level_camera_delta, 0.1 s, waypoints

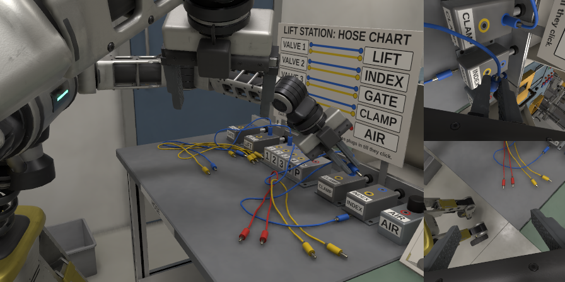R 12 113 472, 4 85 52, 99 5 -16, 100. L 297 321 759, 68 73 -3, 73 -67 12, 12. Base. Camera 431, 0 33 94, 100 0 0

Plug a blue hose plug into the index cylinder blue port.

R500499500 L518499500538536489488 B500500500
